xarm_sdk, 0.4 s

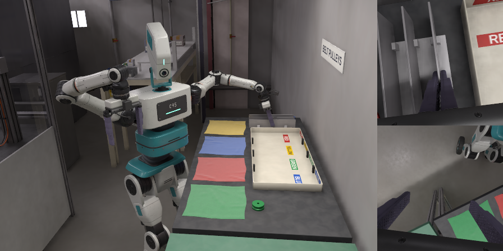R 314 -400 317, 0 0 -100, 0 100 0, 128. L 294 703 36, 25 18 -95, 60 -80 0, 4. Base. Camera 1429 -1098 844, -68 64 -36, 70 72 -5
right.set_servo_cartesian([313.7, -400.2, 317.1, -180.0, 0.0, 180.0])
right.set_gripper_position(850)
left.set_servo_cartesian([294.2, 702.5, 36.2, 179.9, -17.9, 37.2])
left.set_gripper_position(24)
base.move(0.0, 0.0, 0.0)

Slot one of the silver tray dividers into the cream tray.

left.set_servo_cartesian([294.2, 702.5, 47.7, 180.0, -17.9, 37.2])
left.set_gripper_position(0)
base.move(-0.2, 0.0, 0.0)
